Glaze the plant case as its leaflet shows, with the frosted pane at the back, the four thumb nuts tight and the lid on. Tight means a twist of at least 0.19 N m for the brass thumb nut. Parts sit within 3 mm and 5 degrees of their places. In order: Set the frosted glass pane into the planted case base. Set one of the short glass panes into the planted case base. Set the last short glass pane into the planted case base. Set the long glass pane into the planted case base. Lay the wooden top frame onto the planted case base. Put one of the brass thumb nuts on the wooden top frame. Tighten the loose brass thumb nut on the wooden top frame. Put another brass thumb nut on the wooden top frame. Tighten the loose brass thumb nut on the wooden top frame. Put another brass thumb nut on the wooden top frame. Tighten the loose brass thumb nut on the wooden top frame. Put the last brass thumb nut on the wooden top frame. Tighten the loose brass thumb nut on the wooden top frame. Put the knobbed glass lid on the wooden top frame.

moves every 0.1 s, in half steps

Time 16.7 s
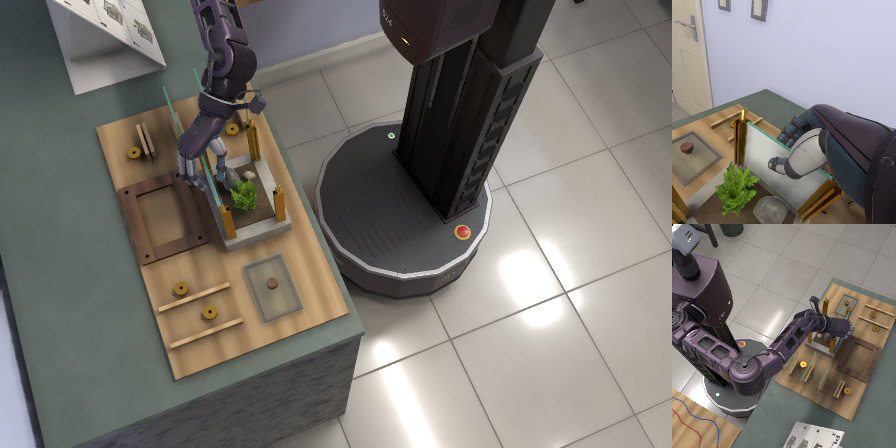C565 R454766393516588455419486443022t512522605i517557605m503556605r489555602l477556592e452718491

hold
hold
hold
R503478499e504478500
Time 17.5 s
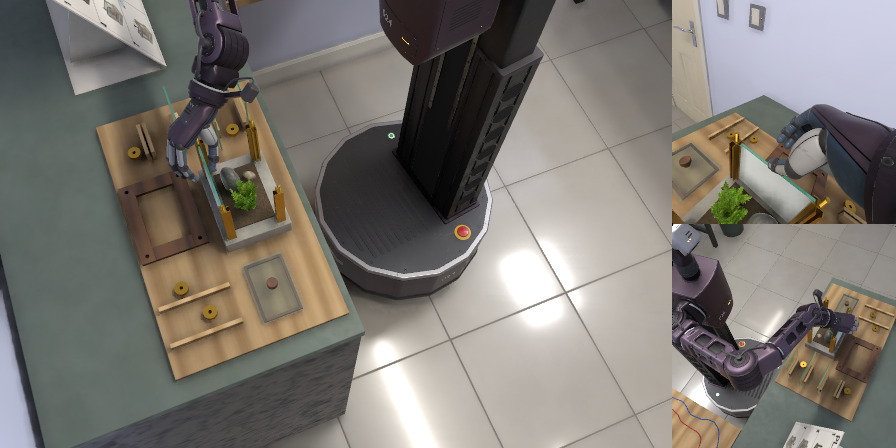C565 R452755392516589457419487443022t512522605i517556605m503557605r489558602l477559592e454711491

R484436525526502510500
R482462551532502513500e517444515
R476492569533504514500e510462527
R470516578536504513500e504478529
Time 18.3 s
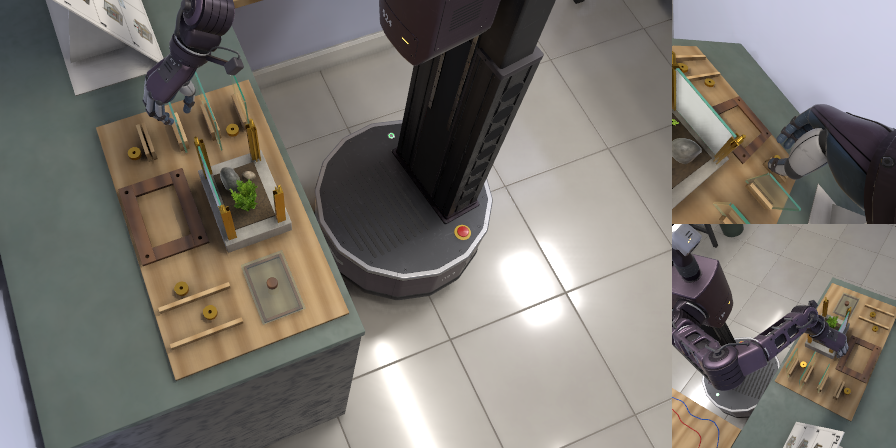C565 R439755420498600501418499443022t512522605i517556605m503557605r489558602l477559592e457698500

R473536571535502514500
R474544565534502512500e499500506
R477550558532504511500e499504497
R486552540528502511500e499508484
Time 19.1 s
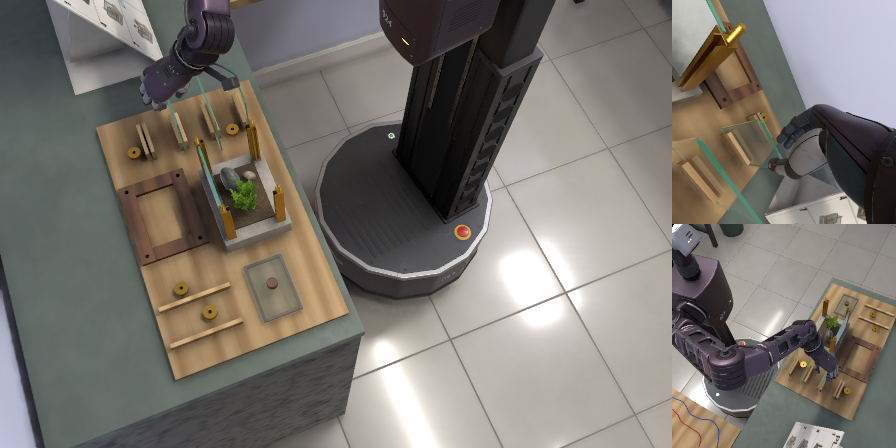C565 R432769436487594532416507446022t512522605i517556605m503557605r489558602l477559592e456701498

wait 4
R503500499
hold
hold
hold
R502508496
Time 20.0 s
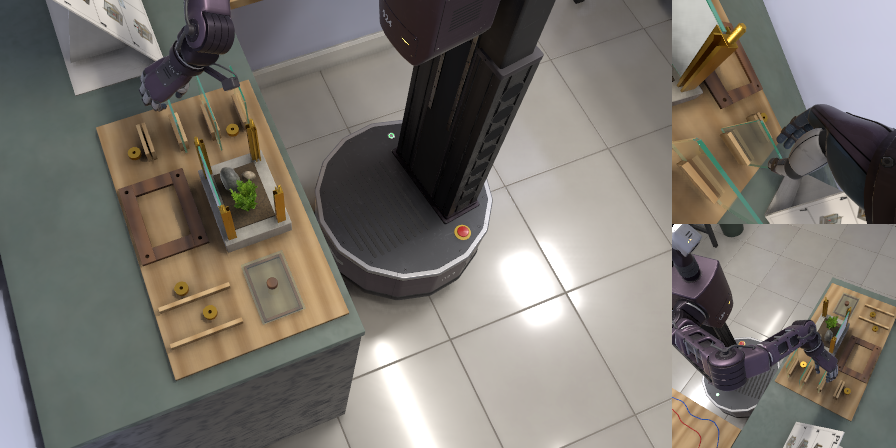C565 R432769436487594531416507446022t512522605i517556605m503557605r489558602l477559592e456701498

R499518493502502501500
R498526495
R501528498
R503526499
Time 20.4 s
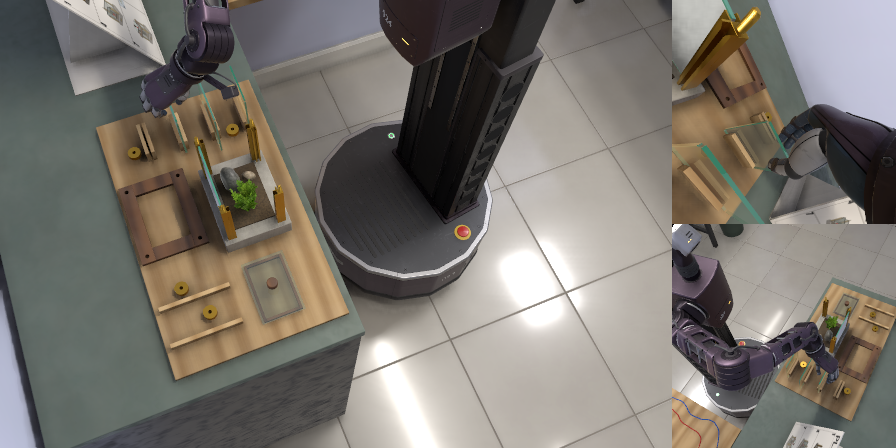C565 R432773435487594532416507447022t512522605i517556605m503557605r489558602l477559592e456703496

R504520500
R503510499
R503502499
hold
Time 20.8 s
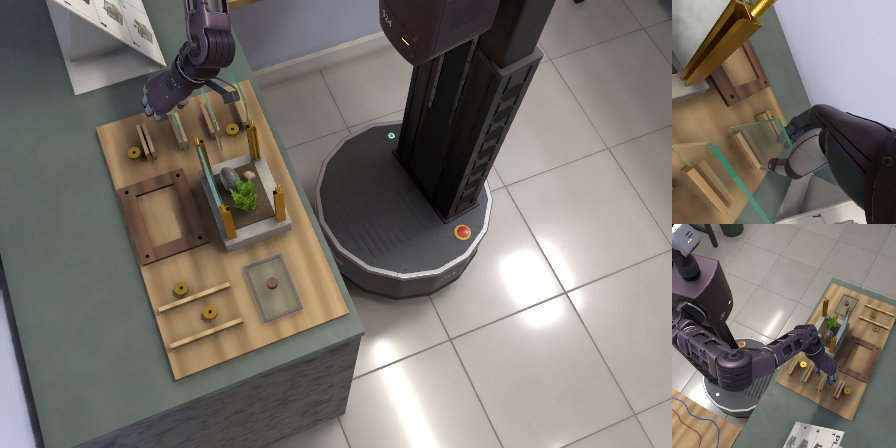C565 R432777435487594532416507447022t512522605i517556605m503557605r489558602l477559592e455705495

hold
Rt500506500i500496500m500495500r500495500l500495500
hold
Rt500506500i500496500m500495500r500495500l500494499
Rt500505500i500495500m500495500r500494500l500494499
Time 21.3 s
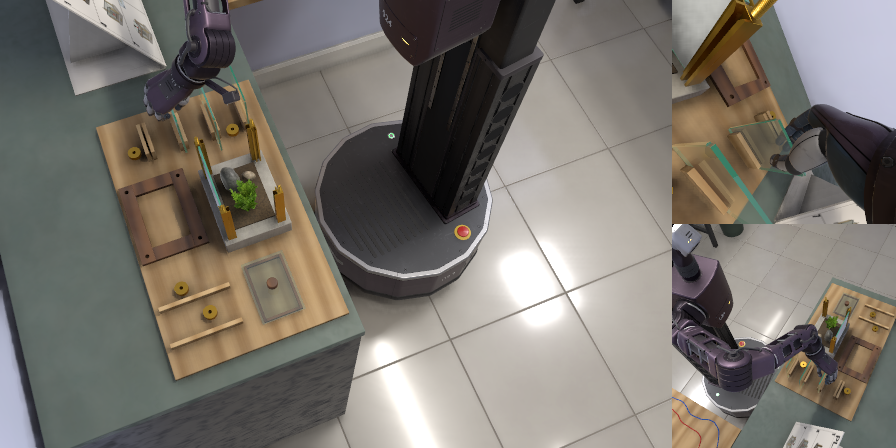C565 R432777435487594532416507447013t512527605i517552605m503552605r489553602l477554592e455705495

Rt500505500m500495500r500495500l500494500
Rt500505500i500495500m500495500r500494500
Rt500505500i500495500m500495500r500494500l500495500
Rt500505500i500495500m500495500r500494500l500495500
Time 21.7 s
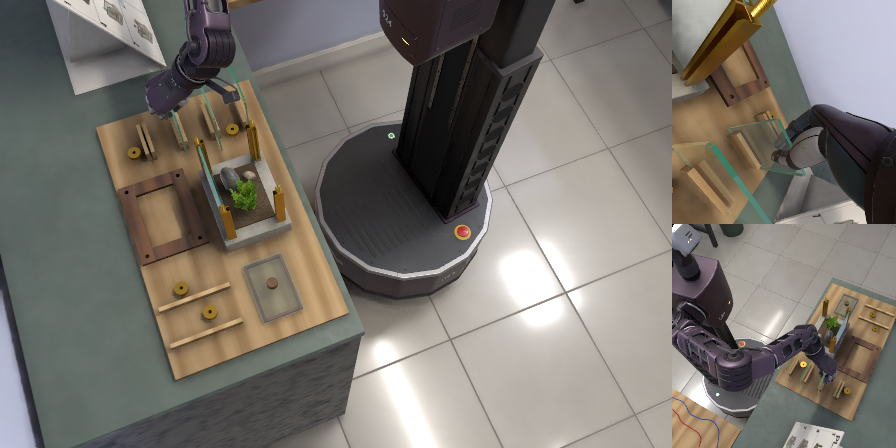C565 R432777435487594532416507447001t512532605i517547606m503545606r489545603l477546592e455705495

Rt500502499i500499499m501499499r500495500l500495500
Rt501506497i500497498m501500499
Rt501511496i500495498m501499499
Rt501511496m500498499
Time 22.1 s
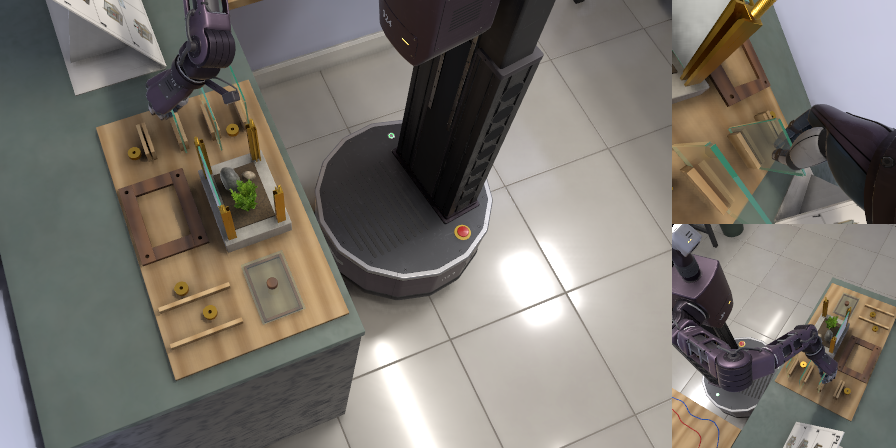C565 R432777435487594532416507447000t513534604i518547605m504545605r489542603l477543592e455705495

Rr501498499
R503494499i500494498m500497499r501497499
R503474499
R503450499500498500500m500498499
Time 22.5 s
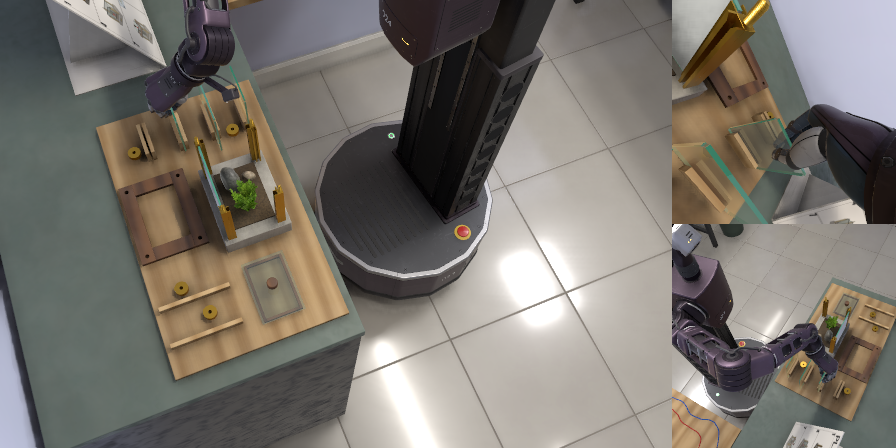C565 R432774435487594532416507446000t513534604i518547606m504544605r489541603l477542592e455704496

R504426500499490502500e513460524
R504412500500480500500e515456534
R505404498500470500500e516458541
R506400496500464500500e515462543
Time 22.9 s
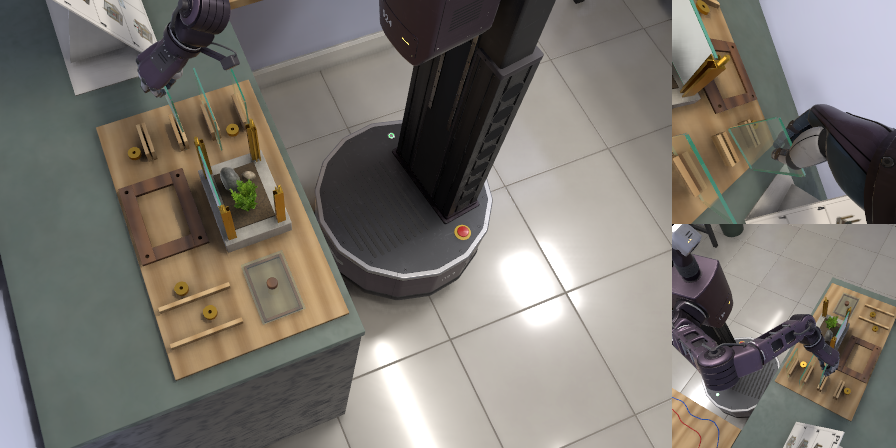C565 R432756435482594529426506434000t513534604i518547606m503544605r490541603l477542592e458696502

R513400486500460500500e517466535
R524406474500460500500e516470517
R536420457500460500500e515476496
R546430444500462500500
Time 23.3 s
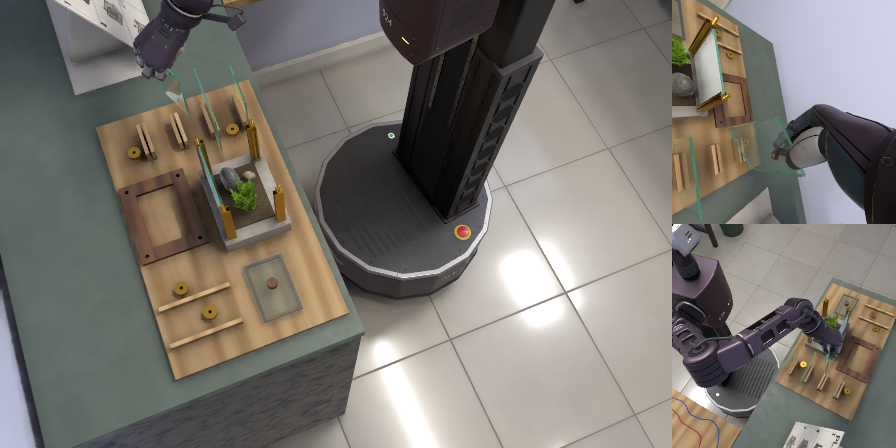C565 R437738429474594523448506415000t513534604i518547606m503544605r490541603l477542592e462690506

R552438436500462500500
R553442434500462500500
R553444434500460500500
R553444434500460500500
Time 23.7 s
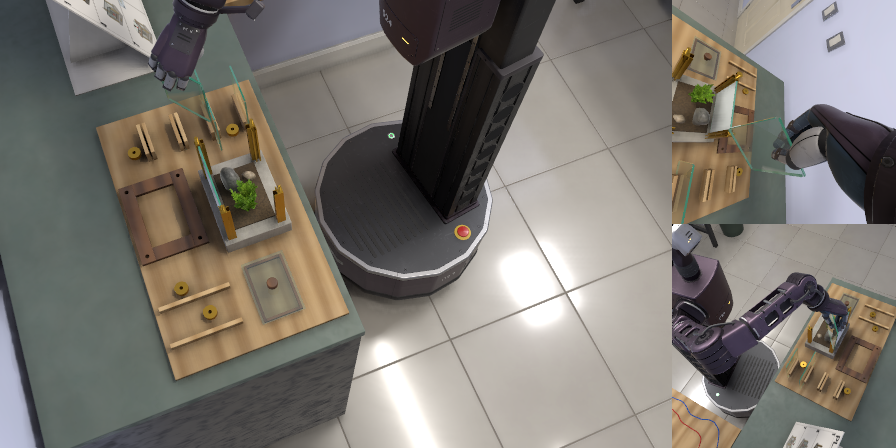C565 R446727417469594517470507405000t513534604i518547606m503544605r490541603l477542592e464687498

R554442433500460500500e520488452
R556444433500462500500
R557446432500462500500
R557454432500462500500
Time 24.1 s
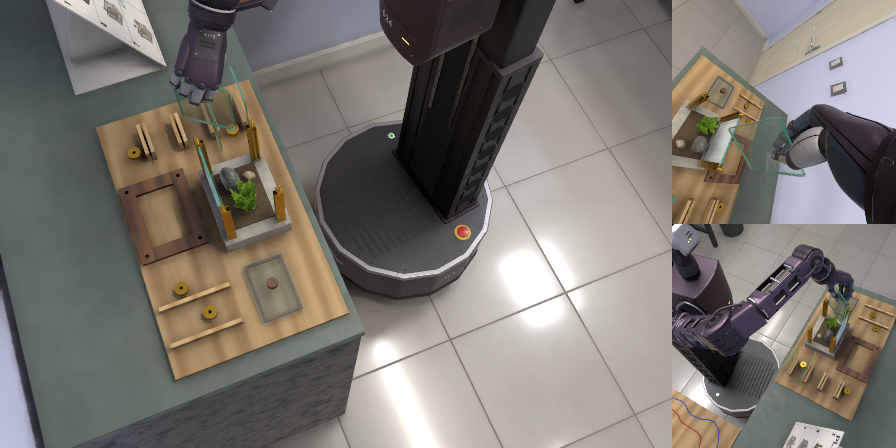C565 R458714401466594507501507400000t513534604i518547606m503544605r490541603l477542592e469685487

R558470428498460499500
R559488426498460499500
R554522433499460502500t499509497i499493497m500499500e514524442
R544554444499462502500e500534458
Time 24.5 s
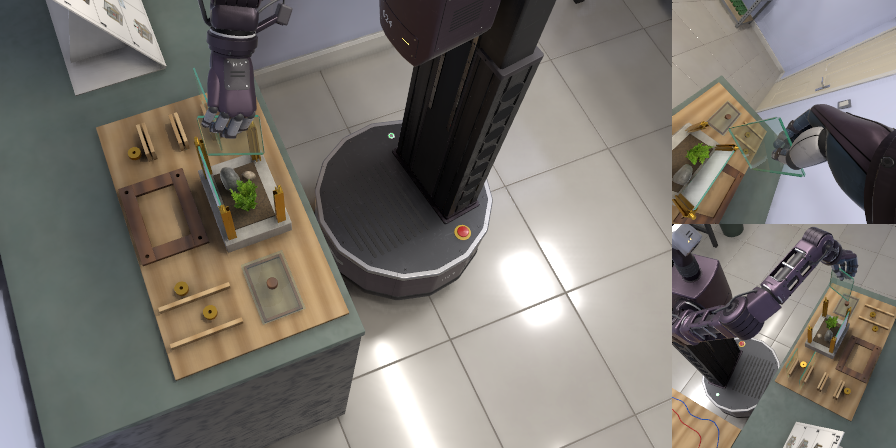C565 R468713387465594498526508404000t513534604i518547605m503544605r490541603l477542592e473689473

R531578464498462499500e481548475
R518588480498462499500e469556490
R508580493498468499500
R505560498500476500500
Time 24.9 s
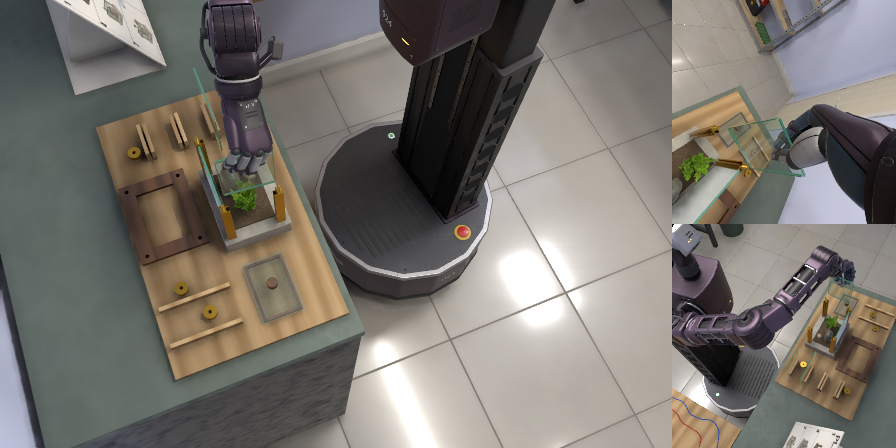C565 R472732382467594488551507414000t513534604i518546605m503544605r489541603l477542592e468699470

R504532500500486500500
R504512500
hold
hold
hold
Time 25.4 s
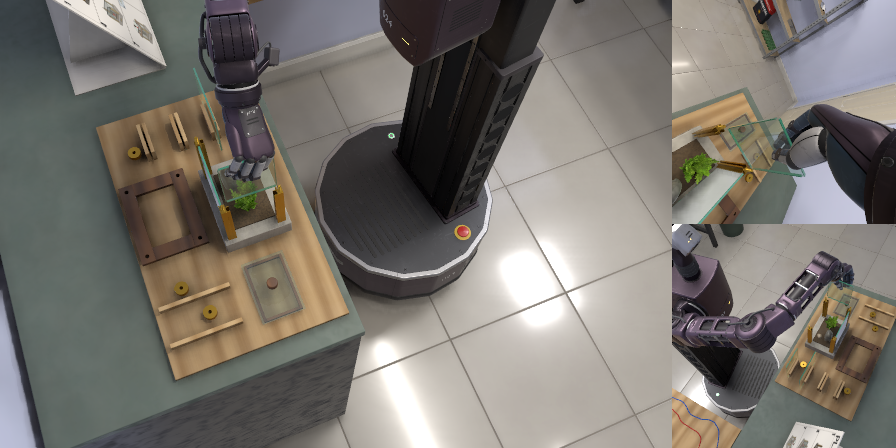C565 R473735381468594487555507417000t513534604i518546605m503544605r489541603l477542592e466702470

hold
hold
R504498502
hold
hold
R502498501
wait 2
R502504501497498501500
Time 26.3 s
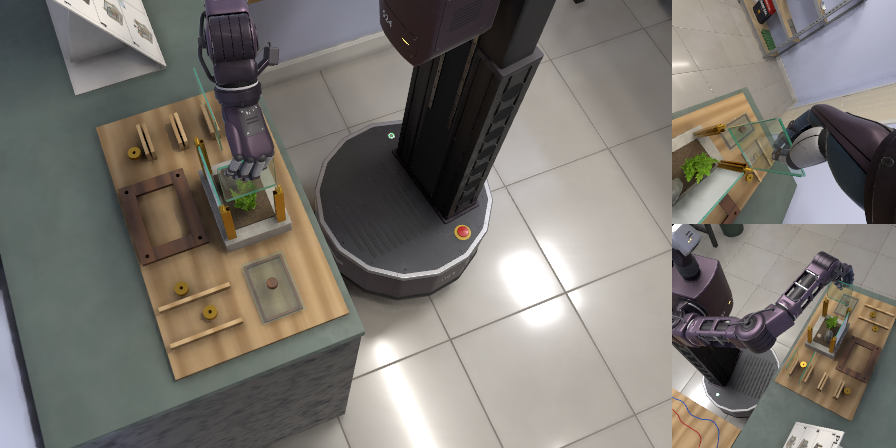C565 R473735382468594487555507417000t513534604i518546605m503544605r489541603l477542592e466702470

R499512502497496501500
R499518502497496501500
R502518501
R504516500
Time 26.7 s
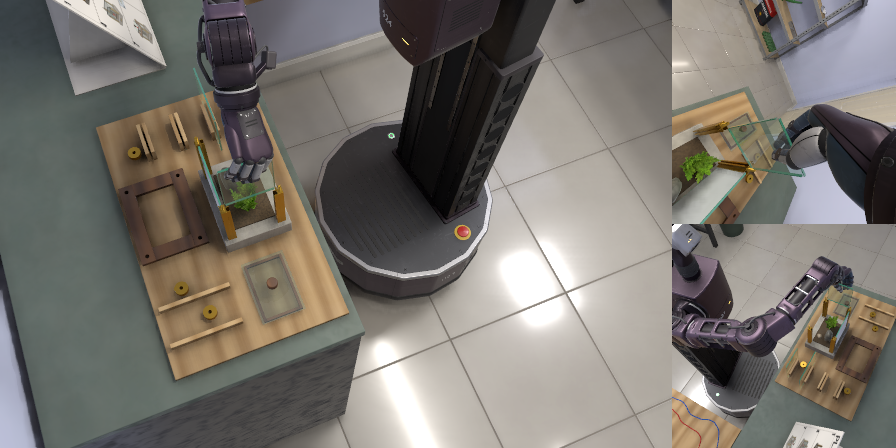C565 R472738382468593484557506418000t513534604i518546605m503544605r489541603l477542592e464704471

R503510499
R503506499
hold
hold
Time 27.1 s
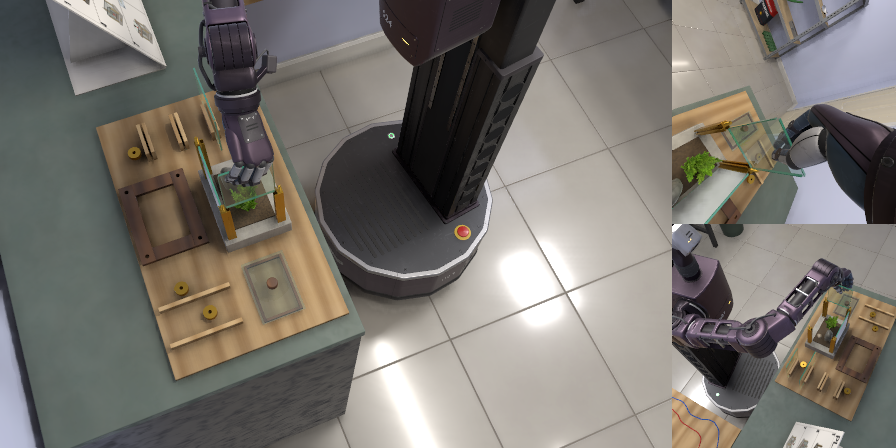C565 R472740382468593484557506418000t513534604i518546605m503544605r489541603l477542592e464705471

hold
R504500500
R504504500
R504508500
R502510501
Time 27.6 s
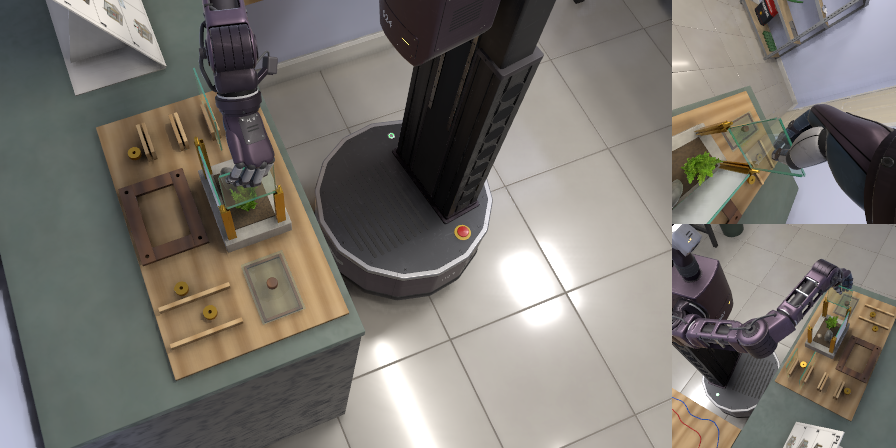C565 R472741382468593484557506418000t513534604i518546605m503544605r489541603l477542592e464706471

R502510501
R502510501i499494498r501497498
R503508499
R503506499
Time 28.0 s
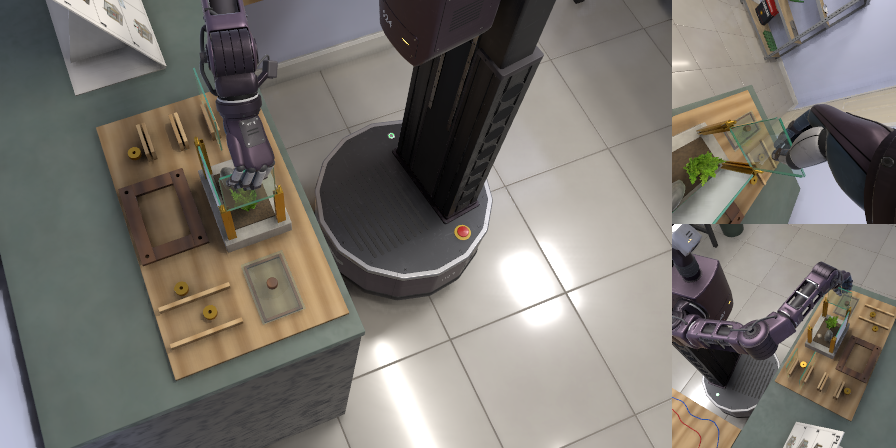C565 R472743382468593484557506418000t513534604i517546605m503544605r490540602l477542592e463707471

R504504500
hold
R502500501
hold
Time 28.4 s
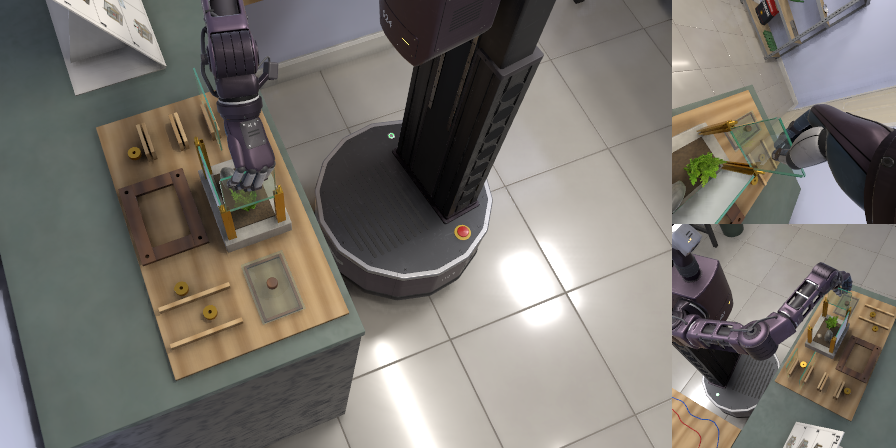C565 R472744382468593484557506418000t513534604i517546605m503544605r490540602l477542592e463707471

hold
R503522499e497504501
R504546500e494516499
R504562502e491524500
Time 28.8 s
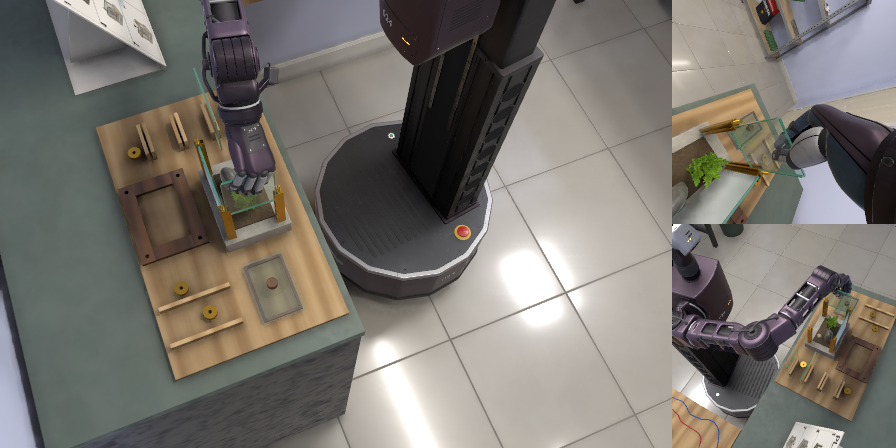C565 R472748382468593484557506418000t513534604i517546605m503544605r490540602l477542592e463709471

R502566501e491528500
R503568499503498499500r500499499
R503566499
R504556500
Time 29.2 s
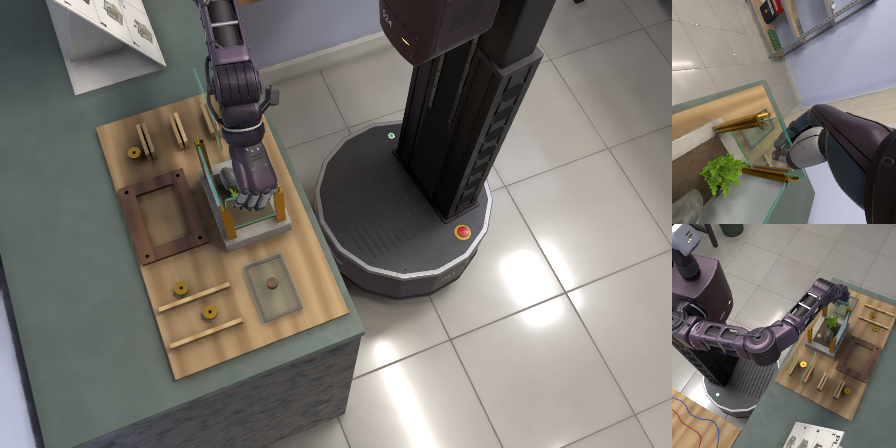C565 R472761382468594485557507418000t513534604i517547605m503544605r490541602l477542592e461715471

R504542502
R504520502
hold
hold
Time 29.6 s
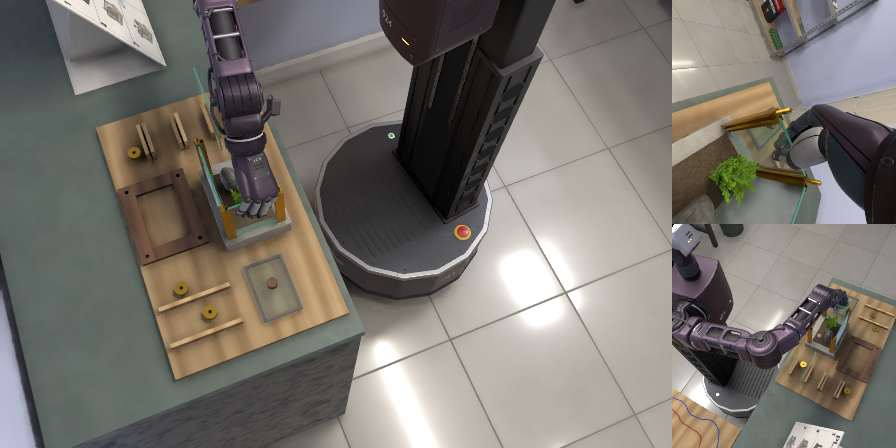C565 R472768382468594485558507418000t513533605i517547605m503544606r490541602l477542592e460719471

hold
Rt500505499i500497499m500499500r500499500
Rt501500500i500499500m500499500r500499500
Rt500498500i500502500m500502500r500502500l500502500
Rt500496500i500504500m500505500r500505500l500504500
Rt500490499i500511499m500512499r500517501l500513500
Rt500490500i500509500m500511500r500514500l500512500
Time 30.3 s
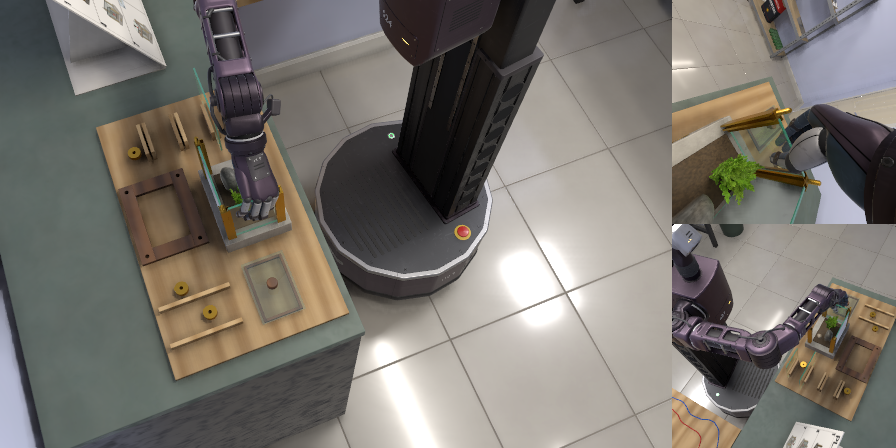C565 R472768382468594485558507418013t513527604i517554605m503552605r489551603l477550592e460718471

R503500499i500505500m500507500
Rl500506500
Rt500499500r500501500
Ri501500500
hold
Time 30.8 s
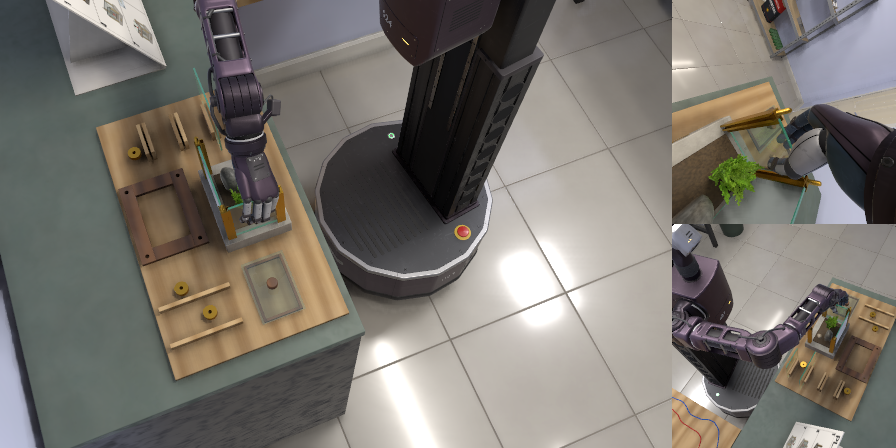C565 R473768382468594485558507418022t513522605i518556605m503556605r490557602l477559592e460719470

hold
R502476501
R498452499
R488440492e508472497
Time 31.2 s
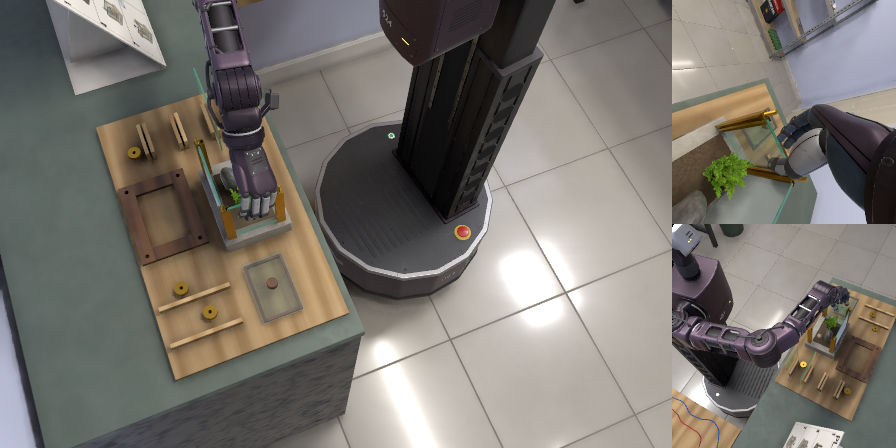C565 R472762381468594485557507418022t513522605i518557605m503556605r490557602l477559592e461717471

R478442485500502500500
R483440494499516502500
R492440512501530503500
R498452537502536505500
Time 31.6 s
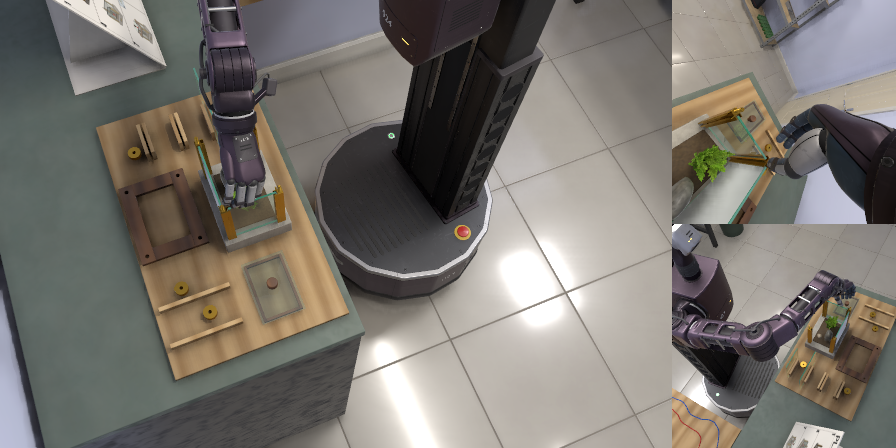C565 R468750382466593490546507411022t513522605i518557605m503557605r490557602l477559592e463709471

R498470555502538505500
R498490565503540504500e500444551
R496502569503540504500
R496506569503538504500
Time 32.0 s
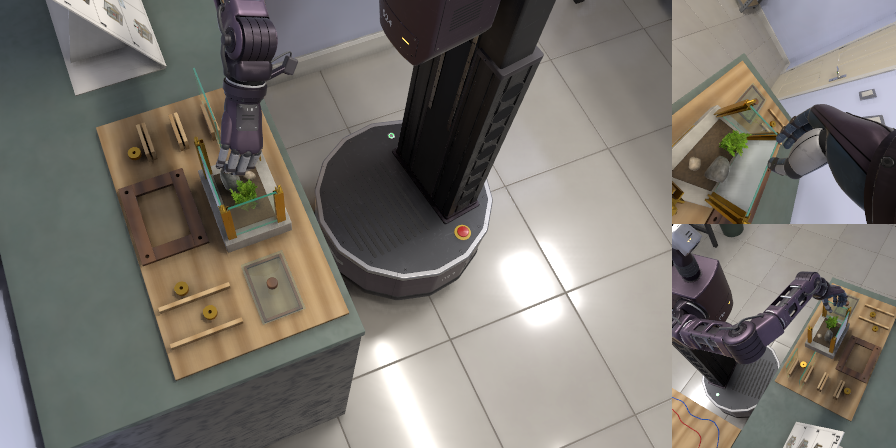C565 R467748396461592501519509402022t513522605i518557605m503557605r490557602l477559592e463698481

R495508566503538504500
R495508566503540504500
R496508569503540504500
R496508569503540504500e508472535
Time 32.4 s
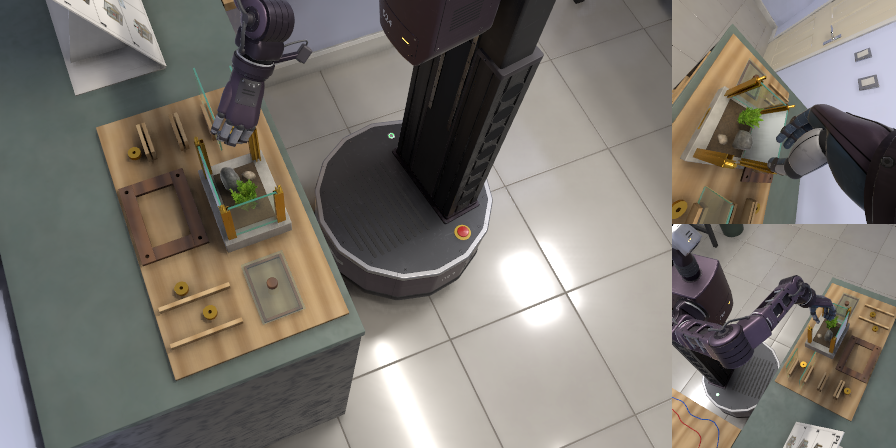C565 R466750411461591513491510401022t513522605i518557605m503557605r490557602l477559592e463692489

R495508566503538504500e509474528
R495508566503538504500e507478528
R495508566503540504500
R494508568503540504500e513478524
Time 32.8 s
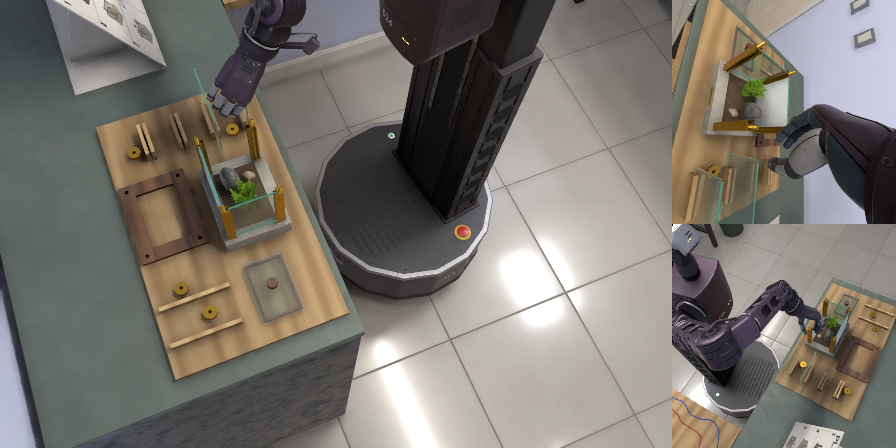C565 R464752425464590524464511407022t513522605i518557605m503557605r490557602l477559592e464687495

R495508566503538504500e523466522
R495508566503538504500e527462517
R495512566503540504500e530462512
R496522560503540504500e522476501
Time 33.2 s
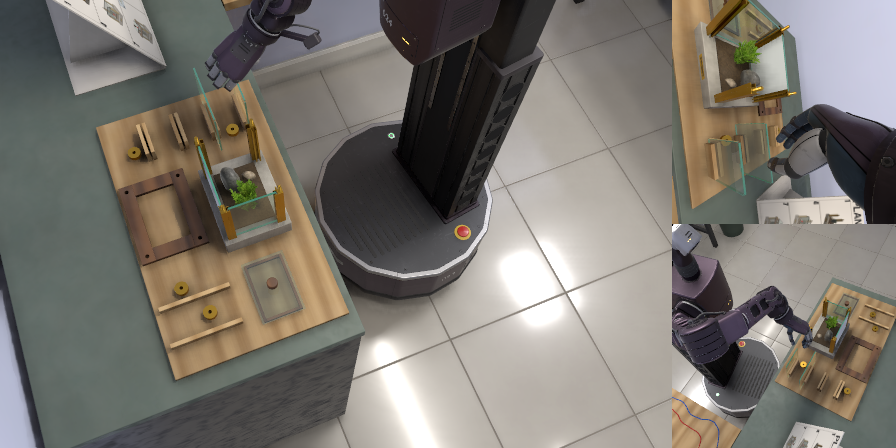C565 R463754438470589533442510419022t513522605i518557605m503557605r490557602l477559592e469680499

R496536551503538504500e518484486
R496552536503538504500e515494459
R498560519503538504500e506508441
R502554505503532504500
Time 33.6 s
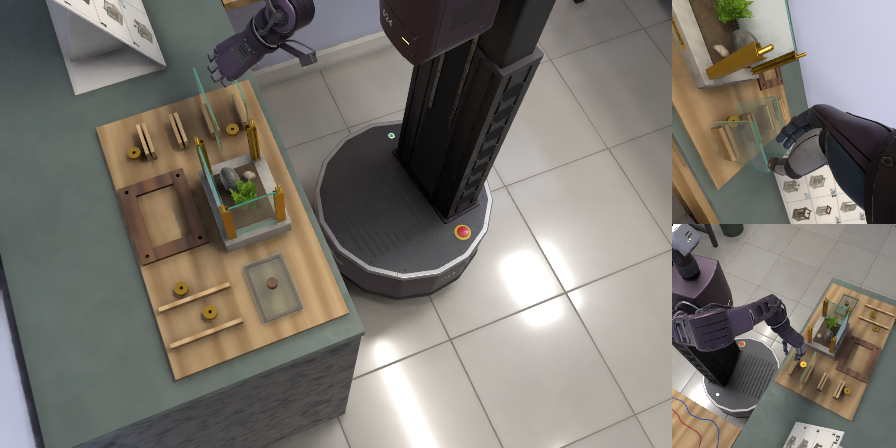C565 R462765447479588542420510441022t513522605i518557605m503557605r490557602l477559592e472679493

R502544501501524503500
R501524498501514503500
hold
R503500499
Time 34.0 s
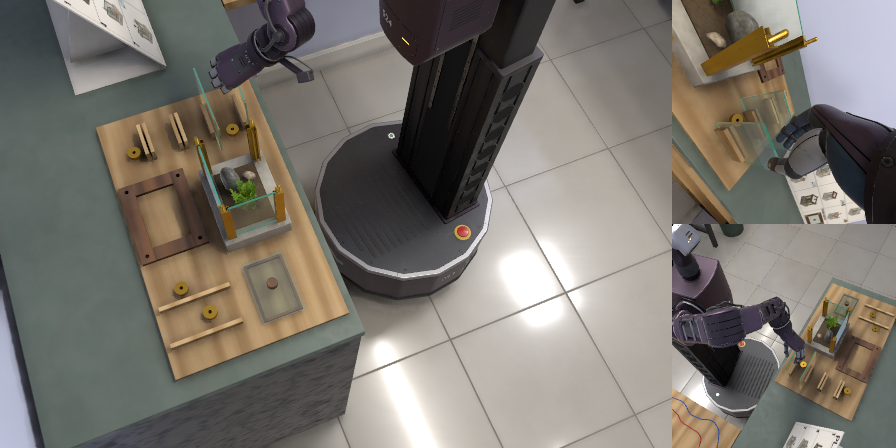C565 R462770447482588544415509448022t513522605i518557605m503557605r490557602l477559592e471682486

hold
hold
R502508501
R503518504
R501526503
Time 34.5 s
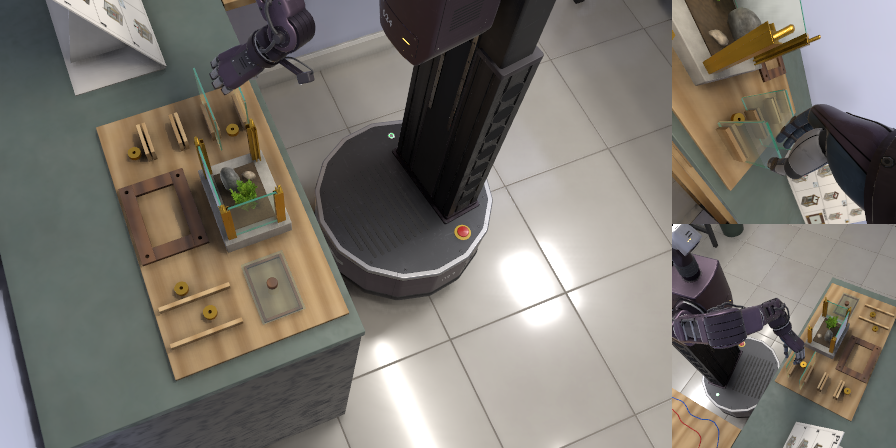C565 R462771447482588544415509448022t513522605i518557605m503557605r490557602l477559592e470684485

R502528501
R503526499
R503520499
R503510499
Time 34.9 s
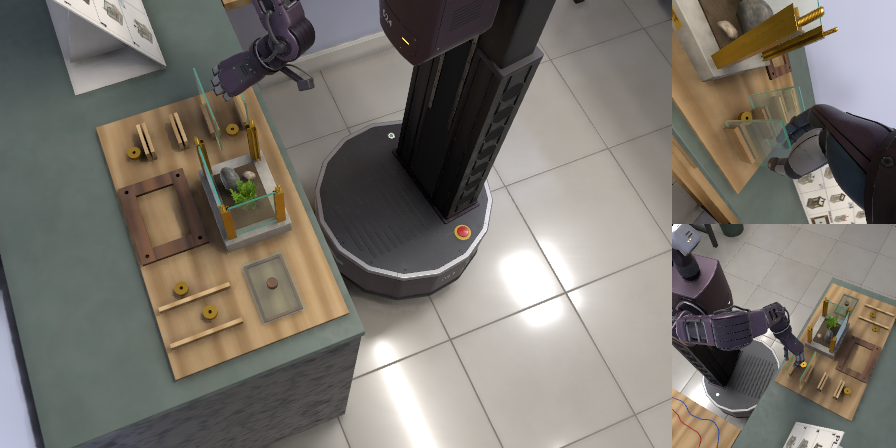C565 R462776447482588545415509448022t513522605i518557605m503557605r490557602l477559592e469687483

hold
hold
Rt500506500i500495500m500495500r500495500l500495500
hold
Ri500495500m500495500r500495500l500494500
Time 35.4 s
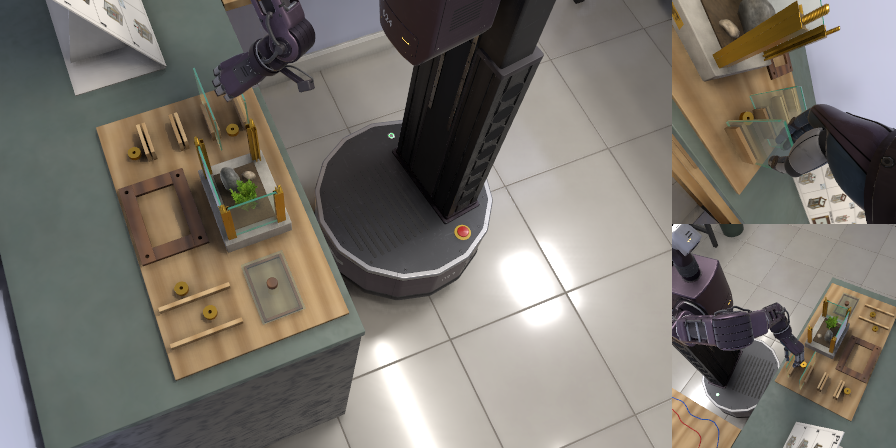C565 R462777448482588544415509448015t513526605i518553606m503553605r490553602l477555592e469687483

Rt500505500i500494500m500495500r500495500l500494500
Rt500505500i500494500m500495500r500495500l500494500
Rt500505500i500494500m500495500r500495500l500494500
Rt500505500i500494500m500495500r500495500l500494500
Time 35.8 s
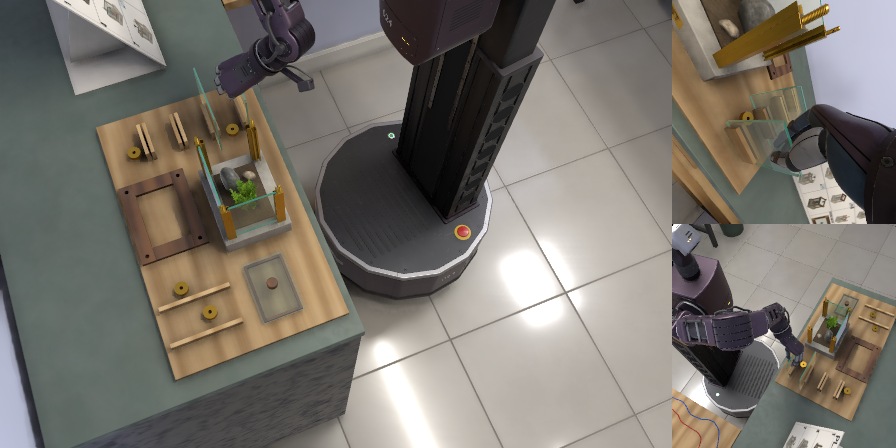C565 R462777447482588544415509448003t513531605i518547606m503547605r490548602l476548592e469687483

Rt500505500m500495500r500495500
Rt500504498i499497498m500500499r500494500l501496500
Rt500508496i499495497m500500498
Rt501511495i499494496m500500498
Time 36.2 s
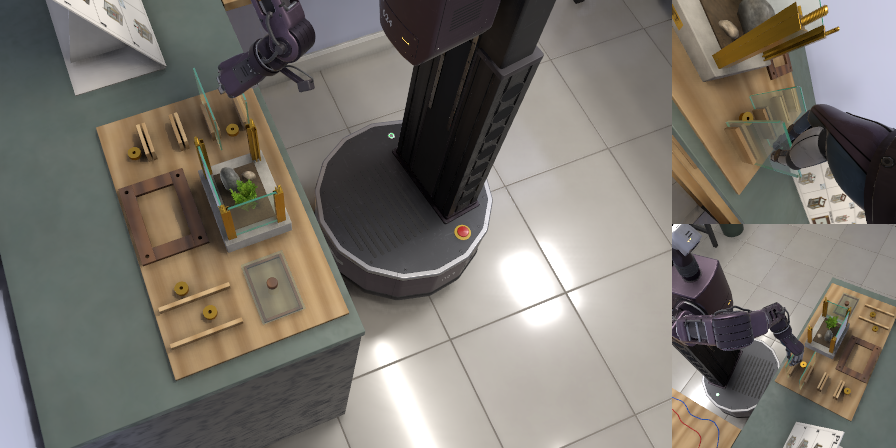C565 R462777447482588544415509448000t513532605i518544606m503545604r489541602l477543592e469687483

hold
Rt501512496i500493497m500498500r500498500l500498499
Rr500498499
Rr501497499
